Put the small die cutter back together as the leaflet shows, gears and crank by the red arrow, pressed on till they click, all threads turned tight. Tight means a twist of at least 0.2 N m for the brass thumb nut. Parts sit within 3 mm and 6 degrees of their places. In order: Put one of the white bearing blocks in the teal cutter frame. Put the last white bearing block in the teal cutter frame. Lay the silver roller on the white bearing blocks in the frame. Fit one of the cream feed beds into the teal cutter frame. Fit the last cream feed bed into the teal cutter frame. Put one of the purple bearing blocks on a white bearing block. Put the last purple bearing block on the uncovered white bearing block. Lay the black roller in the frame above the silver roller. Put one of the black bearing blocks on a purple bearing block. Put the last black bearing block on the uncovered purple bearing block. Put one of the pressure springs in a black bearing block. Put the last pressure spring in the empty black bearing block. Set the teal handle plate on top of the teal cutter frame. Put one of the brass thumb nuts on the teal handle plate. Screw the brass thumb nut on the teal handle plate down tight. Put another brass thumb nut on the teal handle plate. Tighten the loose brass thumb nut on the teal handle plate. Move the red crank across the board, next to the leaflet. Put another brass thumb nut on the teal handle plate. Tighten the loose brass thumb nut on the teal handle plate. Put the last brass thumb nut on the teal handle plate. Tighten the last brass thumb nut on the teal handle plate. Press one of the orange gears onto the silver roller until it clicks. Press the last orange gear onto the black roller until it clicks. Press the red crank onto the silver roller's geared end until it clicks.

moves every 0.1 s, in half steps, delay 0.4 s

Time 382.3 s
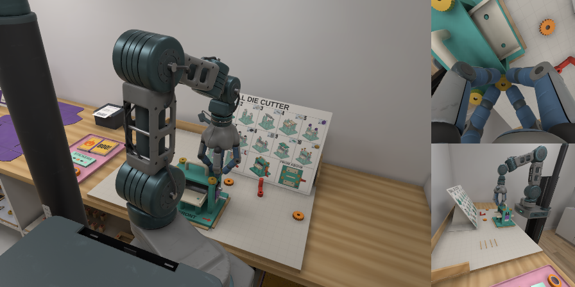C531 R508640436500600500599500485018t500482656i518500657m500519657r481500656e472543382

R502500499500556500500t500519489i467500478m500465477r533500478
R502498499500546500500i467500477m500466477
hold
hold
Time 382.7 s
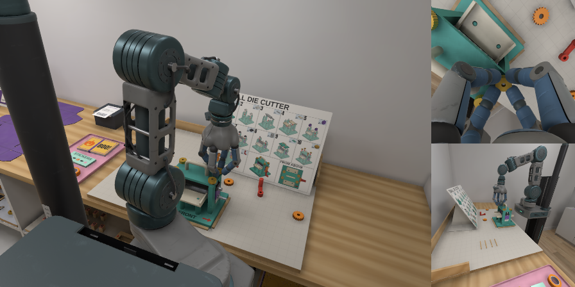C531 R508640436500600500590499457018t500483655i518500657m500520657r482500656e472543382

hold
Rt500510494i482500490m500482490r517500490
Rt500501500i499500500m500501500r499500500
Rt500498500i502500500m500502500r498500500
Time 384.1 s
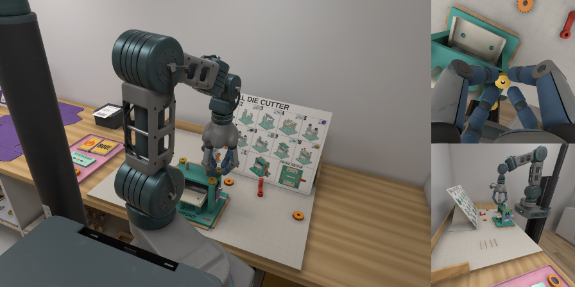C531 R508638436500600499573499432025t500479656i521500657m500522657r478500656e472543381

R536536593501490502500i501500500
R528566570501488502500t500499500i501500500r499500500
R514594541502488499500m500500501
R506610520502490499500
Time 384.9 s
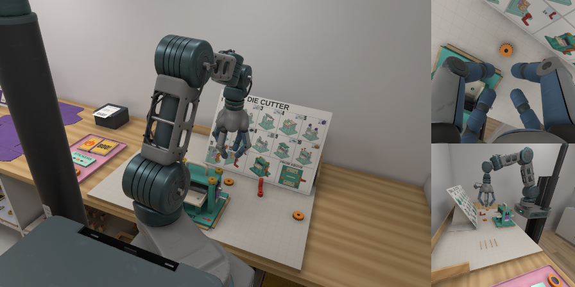C531 R518643463500600499581499441040t500471657i529500658m500529657r471500657e486550405

R500518500
hold
hold
hold
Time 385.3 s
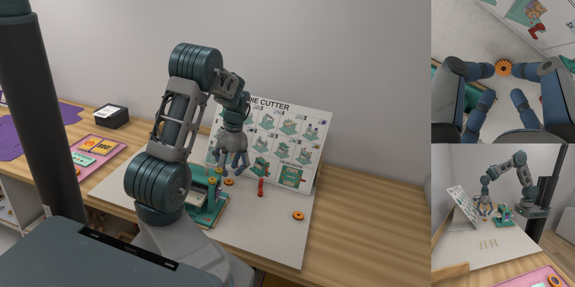C531 R519663465500600499584500445040t500470657i529500658m500529658r471500657e491556414

R499516498
R501532497
R502536499
R502530499
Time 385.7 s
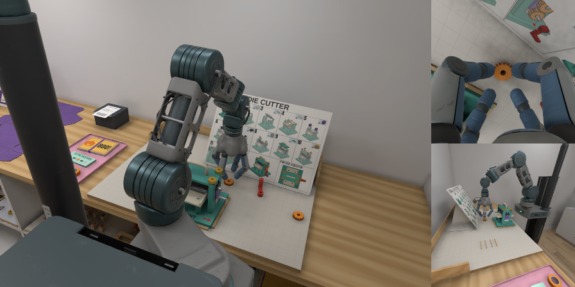C531 R519665465500600500584500446040t500470657i529500658m500529658r471500657e492557415

R500524500502500499500e499514506
R500520500
R499512498
R500506500
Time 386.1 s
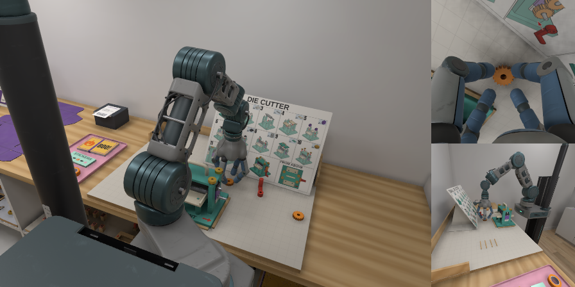C531 R519670465500600499584500446040t500470657i529500658m500529658r471500657e493558417

Rm500501500
Rt500506500i495500500m500495500r505500500
Rt500510500r510500500
Rt500505500i495500500r507500500
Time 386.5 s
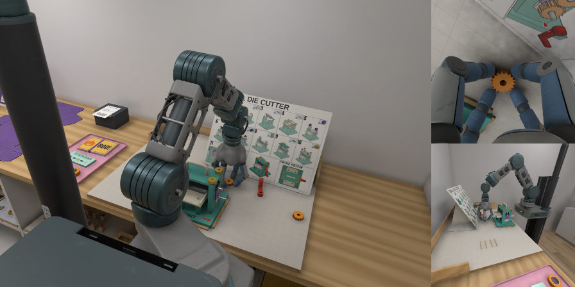C531 R519674465500600500584500446039t500470657i529500658m500529658r471500657e493560418

Rt500505500i495500500m500494500r505500500
Rt500501500i499500500m500494500r499500500
Rm500493499
Rt500503498i496500498m500495498r504500498
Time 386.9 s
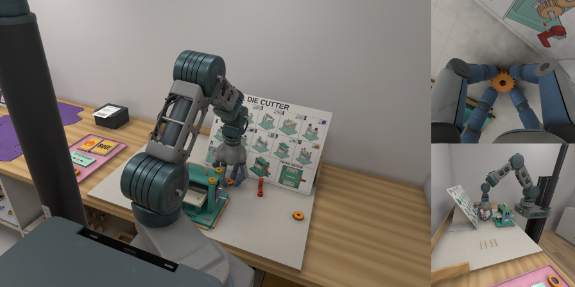C531 R520673465501600500584500446032t500476658i526500658m500527658r476500658e493560418

Rt500506497i491500496m500492496r510500496
R496506500t500507497i490500496m500491496
R496498500m500490496
R496486500t500505498m500491497
R498470501
R500458500
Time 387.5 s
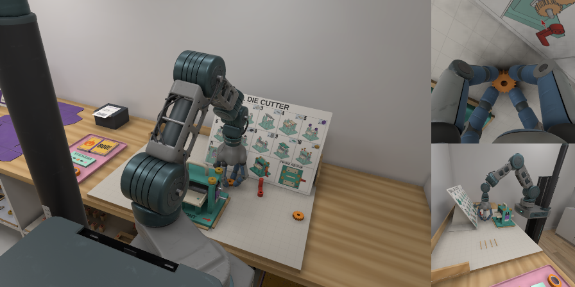C531 R520674465501600500584499446029t500478657i524500657m500525658r477500657e493560418

R500462500
R500470500
R500482500
hold
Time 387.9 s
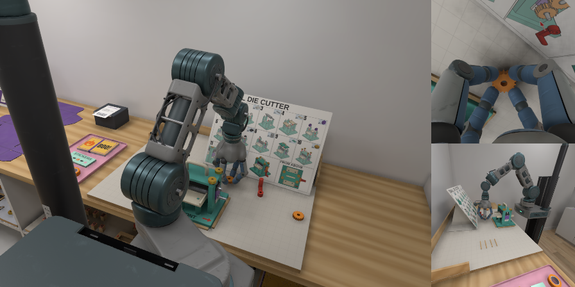C531 R519670465500600500584500446028t500478657i524500657m500525658r477500657e492559416

hold
hold
R503476493508492505500
R504450488520484509500
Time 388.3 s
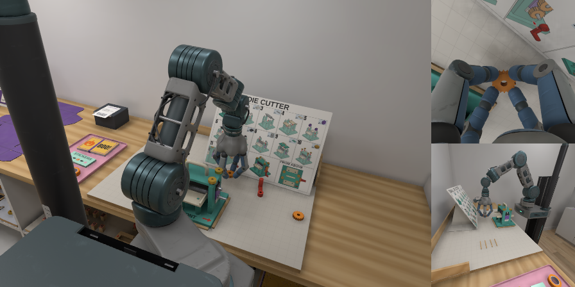C531 R519664465500600500584500446028t500478657i524500657m500525658r477500657e491556414

R506424480529474512500
R504412476534468516500
R505406475537466517500
R508412469538466518500
R511432450535466521500
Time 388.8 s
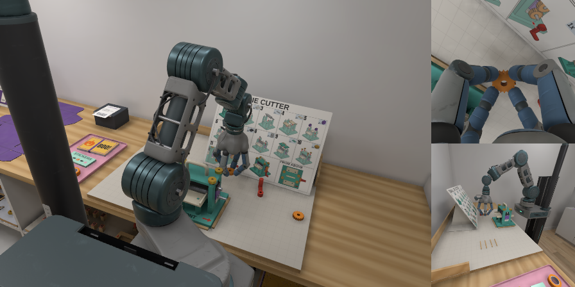C531 R519659464497600506587505451028t500478657i524500657m500525658r477500657e491553409

R512456433534466523500
R515480416533466526500
R518496405531464530500
R517506404530464533500
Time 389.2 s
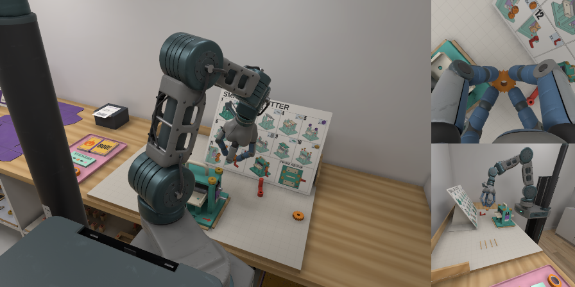C531 R520641459483594529594524476028t500478657i524500657m500525658r477500657e490546394

R517516408529464534500e634538476
R512538423525464536500
R509564440521464536500
R509584459519466538500
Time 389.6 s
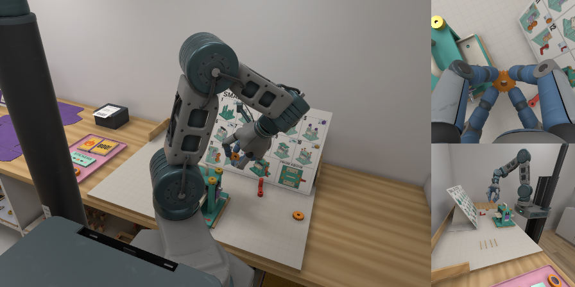C531 R522635443460581543591542507028t500478657i524500657m500525658r477500657e501546389

R507590470520468539500
R501580480521476541500
R498564489521488544500
R495550496518496546500e627620487
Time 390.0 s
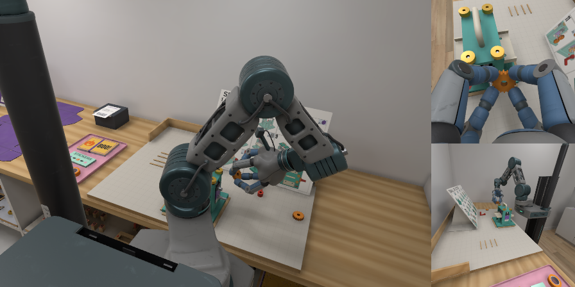C531 R524641427432559543573557537028t500478657i524500657m500525658r477500657e529556384

R493540500516500544500e617614487
R488526503513500532500e577586494
R483514506507500519500e535554499
R484506505503500508500
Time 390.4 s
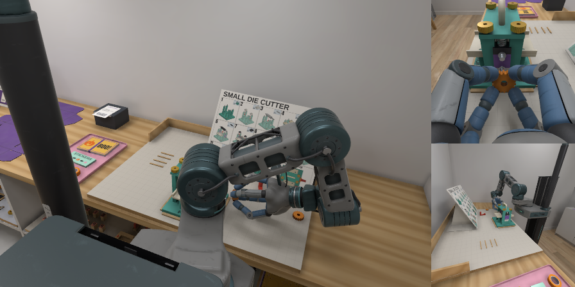C531 R524655423413533537549566556028t500478657i524500657m500525658r477500657e560582382

hold
R500500500
hold
hold
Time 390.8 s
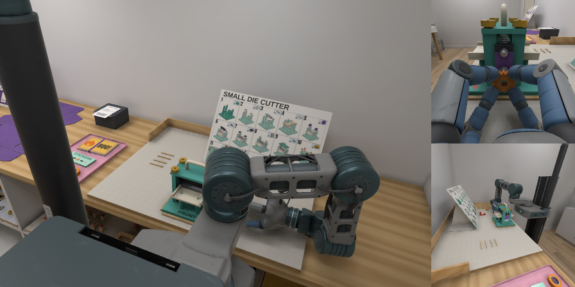C531 R521662423407502538528571565028t500478657i524500657m500525658r477500657e577601381

R497500502i491499497m501492497r509499497
R489502505i491499497m501492497r509499497
R483502506i491499497m501492497r509499497
R481500507i491499496m501492496r509499496
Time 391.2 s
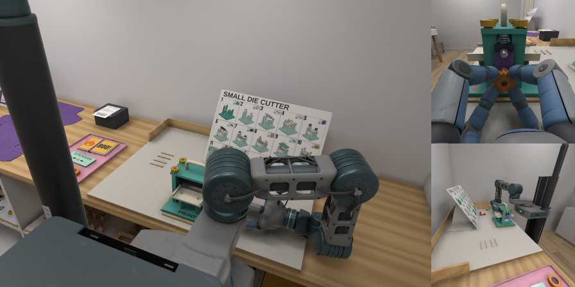C531 R520662423407501538528571565028t500478657i524500657m500525658r477500657e577602381

R483500506i491499496m501492496r509499496
R485500507i491499496m501492496r509499496
R487500506i491499497m501492497r509499497
R489500505i491499496m501492497r509499496
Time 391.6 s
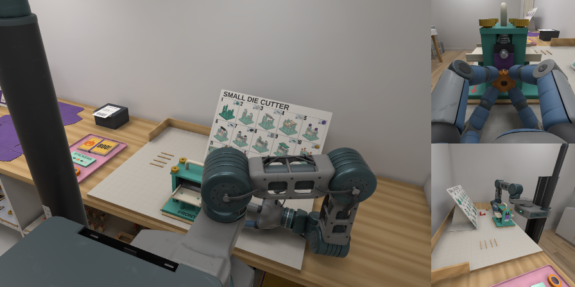C531 R518663424407501538528571565028t500478657i524500658m500525658r477500658e576602382

Ri491499496m501492497r509499496
Ri491499496m501492497r509499496
Ri491499496m501492497r509499496
Ri491498496m501492497r509499496
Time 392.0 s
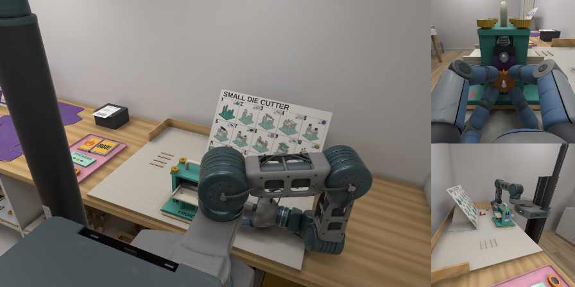C531 R515662426407501538528571565028t500478657i524500658m500525657r477500658e574601384

Ri491498496m501492497r509499496
R497500499i491498496m501492497r509499496
R492500503i491498496m501492497r509499496
R489500505i491498496m501492497r509498496
R487500506i491498496m501492497r509498496
R489498505t500502499i495499498m501496498r504499498
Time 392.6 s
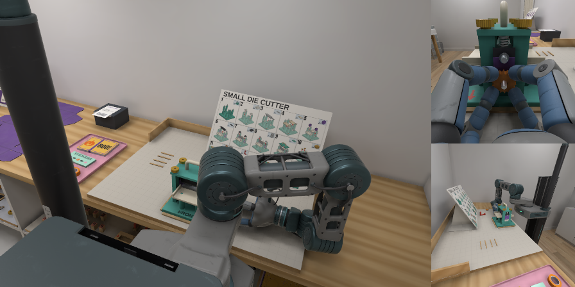C531 R514663426407501538528571565028t500478657i524500657m500525657r477500658e574601384

Rt500501500i500500501m500501500r500500501
R497500499t500499500i501500500r499500500
R503500498500500500500
R508500497m500499500
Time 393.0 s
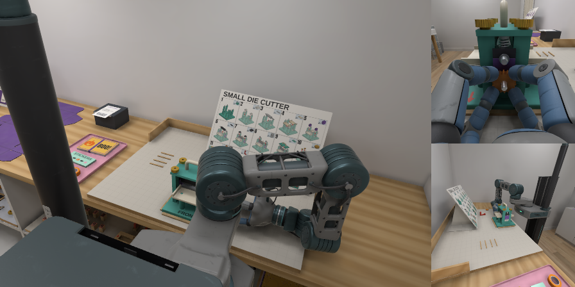C531 R513663426407502538528571565028t500478657i524500657m500525657r478500657e573601385

R511500495t500501500r501500500
R511500495i499500500r501500500
Rt500499500i498500500m500498500r500500499
Rt500499500i499500500r499500500
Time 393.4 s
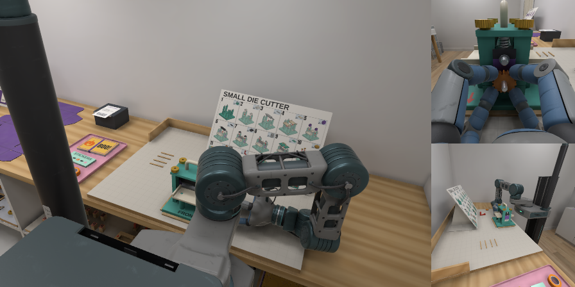C531 R513662426408502538528571565031t500477657i526500658m500526658r476500658e573601384

hold
hold
Rt500492500i507500500m500507500r493500500
Rr493500500
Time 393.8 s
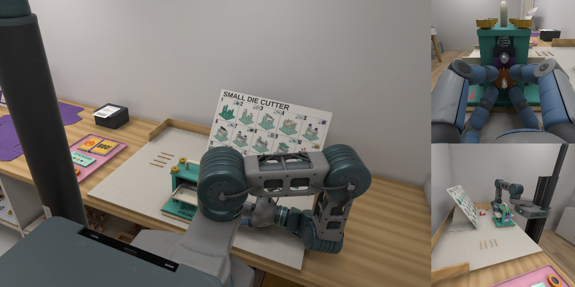C531 R515662426407502538528571565029t500476657i524500657m500524658r476500657e574601384

hold
Rm500503500
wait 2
R509496496498500497500
R525490491496500491500
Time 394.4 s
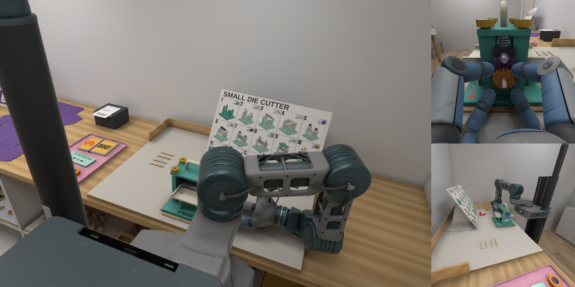C531 R515662426408502538528571565043t500469657i531500657m500530658r469500658e574601384

R537480488490500478500t500502500i497500499m500496499r504500499
R540470488486498464500t500506498i490500497m500490497r510500497
R551474494480498451500t500502500i496500499m500496499r505500499
R567490500478496443500t500506498i491500497m500491497r509500497
R580502503477496441500t500498501i504500501m500504501r495500501
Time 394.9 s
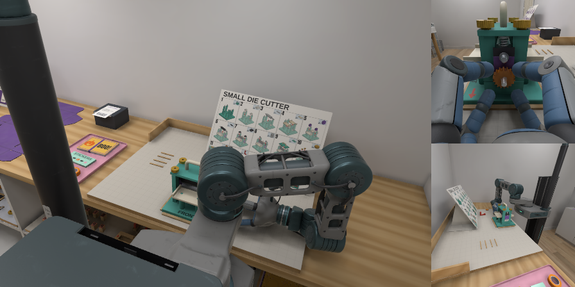C531 R517662425408505538530571564044t500468657i531500657m500531658r469500658e574598383

R584506505476496440500i505500502m500505502
R585506507477496439500e405446533
R585508507477496439500r497500501
R585510507478496436500
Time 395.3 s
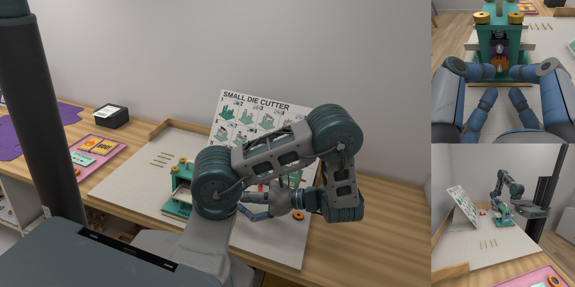C531 R528658423415539534552565555033t500473656i525500656m500525656r476500656e561575385

R585510507478496436500
R584510508478496436500
R583512506478496436500
R573510506479498442500
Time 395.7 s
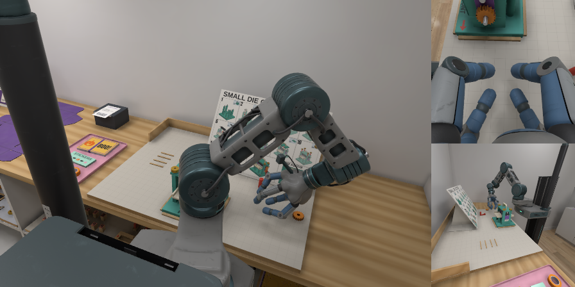C531 R547661424439576522575546548039t500471657i529500657m500529658r471500657e542563392

R554508503484498456500
R534506502489498472500
R517504501
hold
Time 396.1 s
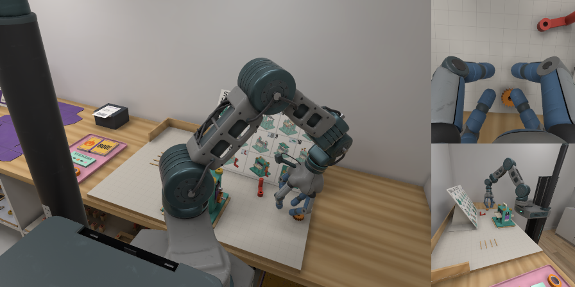C531 R565664425478597508588516545040t500471657i529500658m500529658r470500657e526558398

R500502500499500498500
hold
R500504500
R500518500
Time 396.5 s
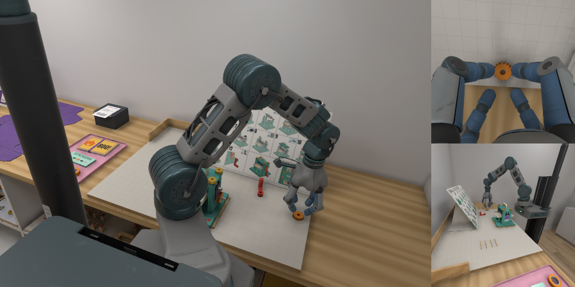C531 R574664425499600501589500545040t500471657i529500658m500529658r470500657e521558401

R500532500
R499536498
R502530499
R500526500
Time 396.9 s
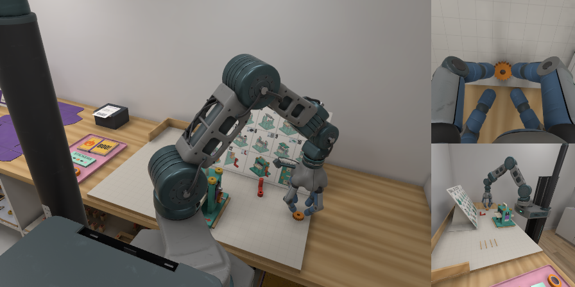C531 R574665425500600500589500545040t500471657i529500658m500529658r470500657e520558401

R500520500
R499512498
hold
hold
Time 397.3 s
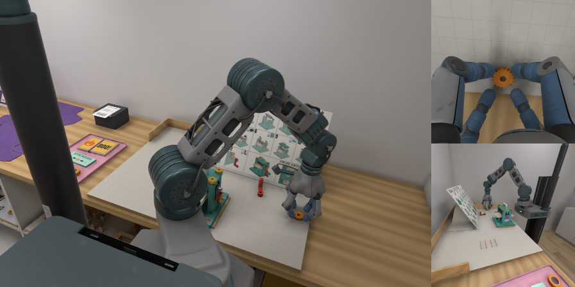C531 R574671425500600500589500545040t500471657i529500658m500529658r470500657e523560403

R500504500t500505500i495500500m500495500r505500500
Rt500510500r510500500
Rt500507500i495500500
Rt500505500i495500500m500494500r505500500
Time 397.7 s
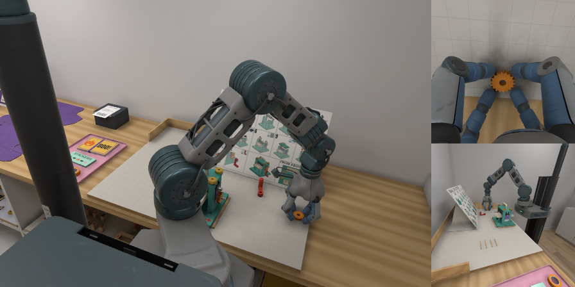C531 R574674425500600500589500545039t500471657i529500657m500529657r470500657e524561403

Rt500501500i499500500r499500500
Ri497500499m500497499r502500499
Rt500504498i493500497m500493497r508500497
Rt500506497i491500496m500491496r510500496
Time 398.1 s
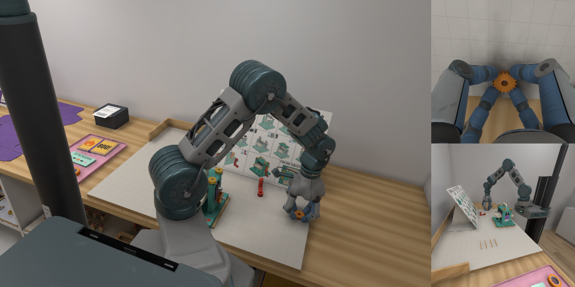C531 R575673425500600500589499545031t500477658i526500658m500527658r477500658e524561403

hold
R496498498
R496488498
R500470500
R500458500
R500460500
R500470500
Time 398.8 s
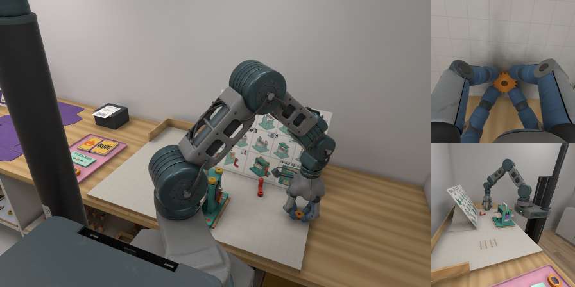C531 R574673425500600500589500545028t500478657i525500658m500525658r478500657e524561403

R500484500
R500494500
hold
hold
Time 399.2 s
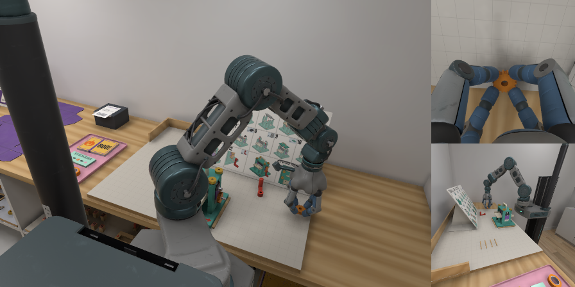C531 R574666425500600500589500545028t500478657i525500657m500525658r478500657e521558402

R480492499504500514500
R457484496509502530500
R439478494514504541500
R427474494517504549500
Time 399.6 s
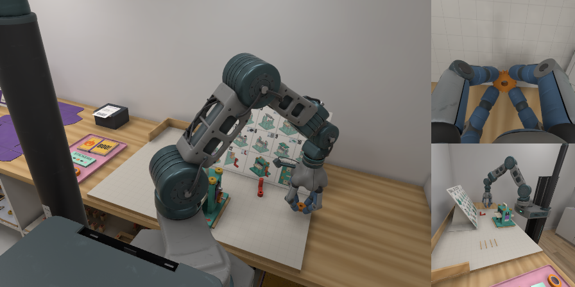C531 R574664425500600500589500545028t500478657i525500657m500525658r478500657e520557401

R422472493517502553500
R421472491518502555500
R421472491521504555500
R419472492521504555500
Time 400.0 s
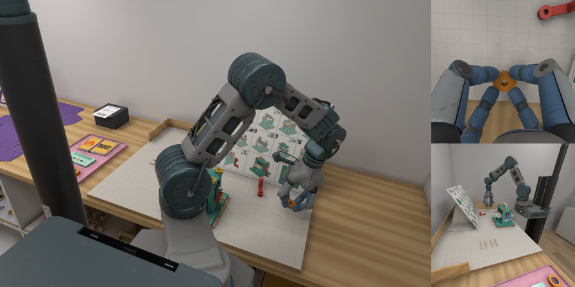C531 R564661425479598507588515544028t500478657i525500657m500525658r478500657e523556398

R419472492521504555500
R417474494521504555500
R419476492521502555500e572538471
R425482494523502554500e578554474
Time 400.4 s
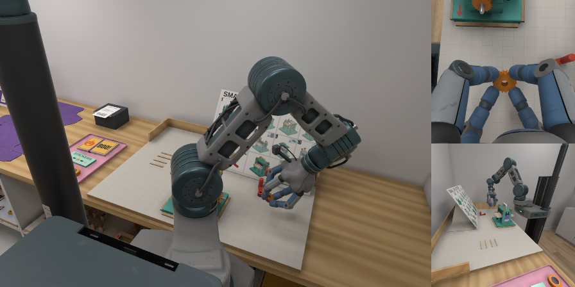C531 R549655424450585518581538546028t500478657i525500657m500525658r478500657e532556393

R441498497523502554500e590572473
R458516501521502555500e604598476
R472530504520502554500
R477534505519502547500
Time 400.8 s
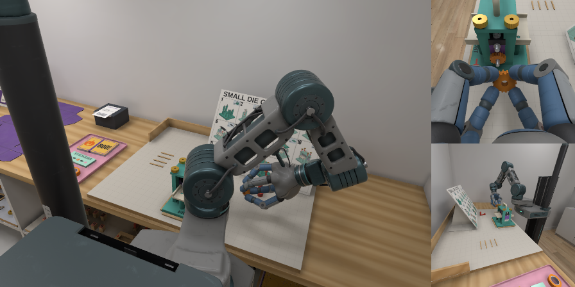C531 R529649423421553531561560552028t500478657i525500657m500525658r478500657e545561387

R478526507513502532500e563590495
R478516507508500516500e533546503
R486506504503500508500
R494502502
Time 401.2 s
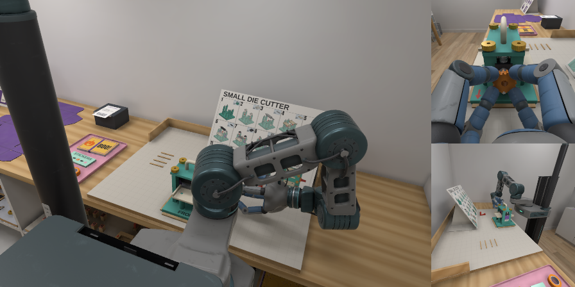C531 R520651423408515537536570561028t500478657i525500657m500525658r478500657e565580383

hold
hold
hold
R497500502
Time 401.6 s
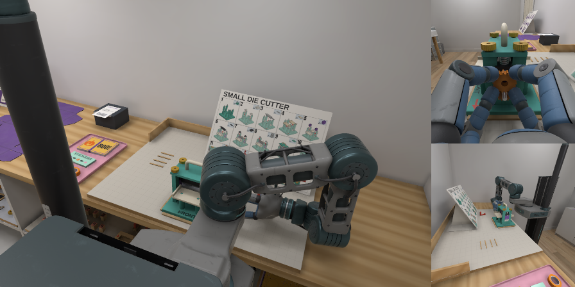C531 R517654425407501538528571565028t500478657i525500657m500525658r478500657e574593382

R491500504501500497500
R487500506
R487500506
hold
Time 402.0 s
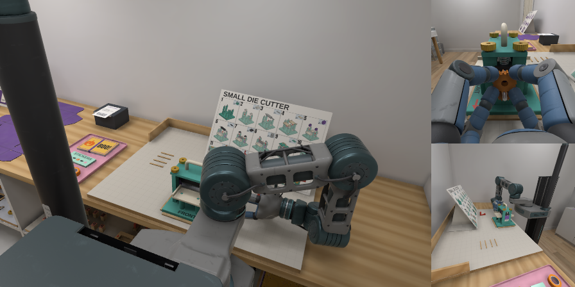C531 R517654425408502538528571565028t500478657i525500657m500525658r478500657e574593382

hold
hold
R494500502
R491500504
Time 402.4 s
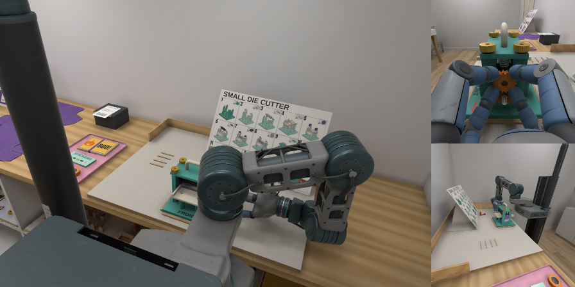C531 R514654426408503538529571565028t500478657i525500657m500525658r478500657e572592383

R489500505t500504499m499491497
R487500506t500503499i494500498m499494498r507500498
Rt500501499i498500499m500498499r502500499
Rt500500499i501500500m500501500r499500500
R499500498
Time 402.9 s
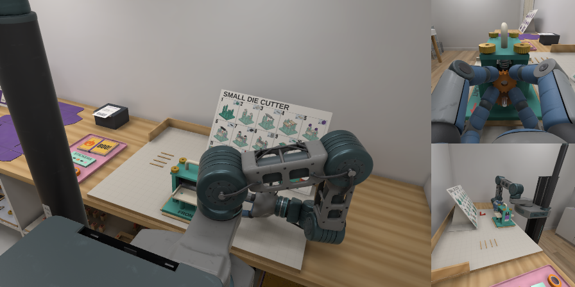C531 R514654426408503538529570565028t500478657i525500657m500525658r478500657e572592384

R504500495
R508500495
R513500494
Ri499500500
